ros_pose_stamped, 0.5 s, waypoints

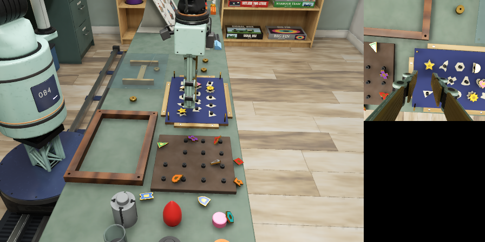R 769 1 83, 0 0 -100, -30 95 0, 38. Base. Camera 1082 -745 589, -33 73 -60, 91 42 0
pose: {position: {x: 0.7691, y: 0.0005, z: 0.0835}, orientation: {x: 0.151, y: -0.989, z: 0.000, w: 0.001}}
gripper: {position: 0.0382}
base: {forward: 0.0000, left: 0.0000, turn_left: 0.000}

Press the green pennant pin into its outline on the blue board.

pose: {position: {x: 0.7659, y: -0.0949, z: 0.0834}, orientation: {x: -0.199, y: -0.980, z: 0.003, w: 0.005}}
base: {forward: 0.0001, left: -0.0001, turn_left: 0.000}
